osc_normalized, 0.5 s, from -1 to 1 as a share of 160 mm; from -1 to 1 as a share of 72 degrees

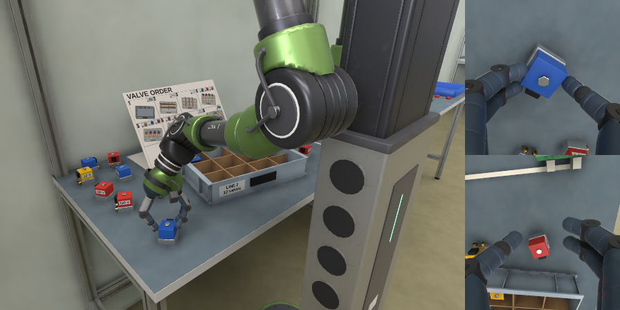R 287 -510 151, 0 0 -100, -100 0 0, 44, tips 0 -31 146, 12 30 147, -12 30 147. L 240 270 51, 0 0 -100, 34 94 0, 40, tips 0 30 145, 12 -24 147, -12 -29 147. Base. Camera -319 583 512, 66 -63 -41, -69 -73 1

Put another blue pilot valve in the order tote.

[0.000, 0.000, 0.000, 0.000, 0.000, 0.000, 0.31, 0.000, 0.000, 0.000, 0.000, 0.000, 0.000, 0.000, 0.000, 0.000, 0.020, -0.017, 0.119, 0.000, 0.001, 0.042, 0.69, 0.000, -0.066, -0.018, 0.000, 0.046, -0.017, 0.000, 0.052, -0.014, 0.000, 0.000, 0.000]
